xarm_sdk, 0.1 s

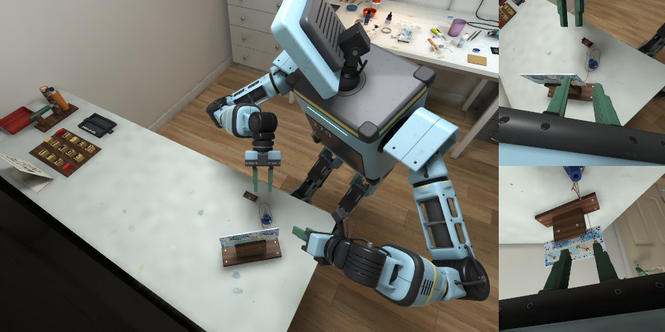R 428 8 992, 44 56 -70, -79 61 -1, 33. L 446 209 1034, -1 -79 -62, -77 40 -50, 33. Base. Camera 731 407 1741, -34 -52 -78, -81 59 -4
right.set_servo_cartesian([428.0, 8.1, 992.3, -179.4, 45.2, -127.0])
right.set_gripper_position(257)
left.set_servo_cartesian([445.8, 208.9, 1033.7, -140.9, -37.3, -143.8])
left.set_gripper_position(252)
base.move(0.0, 0.0, 0.0)

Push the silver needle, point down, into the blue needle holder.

finish()
